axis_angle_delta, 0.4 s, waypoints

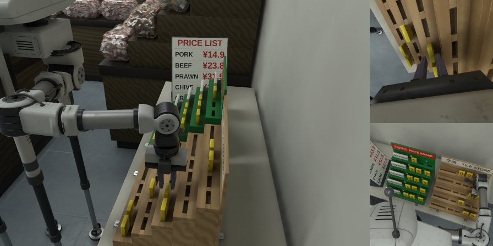R 659 -311 190, 1 -1 -100, 100 0 1, 22. Base. Camera 761 -900 783, -8 84 -54, 99 11 3

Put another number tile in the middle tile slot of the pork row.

position: 0.1 0.3 -1.6; rotation: -0.52 -0.84 0.16 0.1
